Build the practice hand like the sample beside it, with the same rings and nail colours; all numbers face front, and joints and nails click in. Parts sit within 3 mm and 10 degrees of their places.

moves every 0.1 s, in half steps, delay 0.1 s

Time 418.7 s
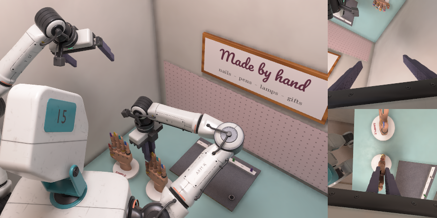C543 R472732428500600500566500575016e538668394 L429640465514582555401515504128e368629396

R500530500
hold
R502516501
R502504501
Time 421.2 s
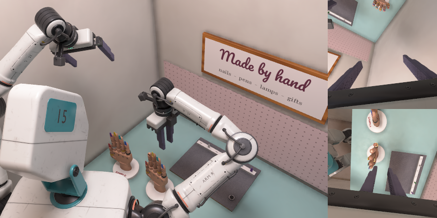C543 R492715429499600500566500575033e547668382 L429640465514582555401515504128e369629395

R603562487e544554433
R601564482e538556431
R596568476
R593568474
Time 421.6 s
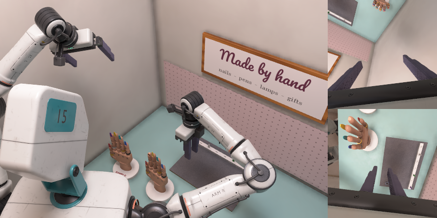C543 R515728426499600500566500575033e557681366 L429640465514582555401515504128e368629395

R592570470
R589572467
R586574463
R582574462
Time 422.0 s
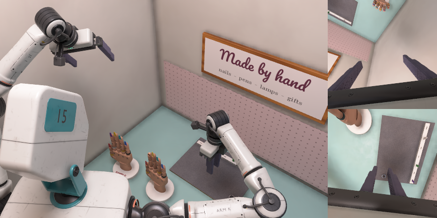C543 R536744419499600500566500575033e561693350 L429640465514582555401515504128e368629396

R569570463
R554562469
R535544479e495516473
R519528490e497514486
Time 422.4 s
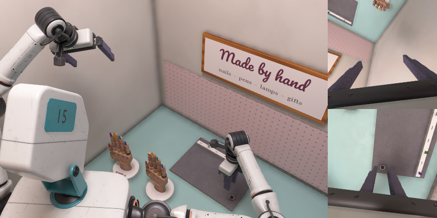C543 R551760411499600500566500575033e560699337 L429640465514582555401515504128e368629396

R507512498
hold
R500500500
hold
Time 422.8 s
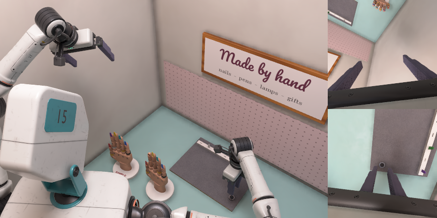C543 R554764410500600500566500575033e560701335 L429640465514582555401515504128e369629395

R500502500
R500508500
R498516499
R501532498
R501546498
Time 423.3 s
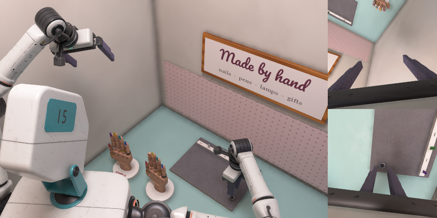C543 R554767410500600500566500575033e560701335 L429640465514582555401515504128e369629395

R501552498
R500550500
R500536500
R500522500
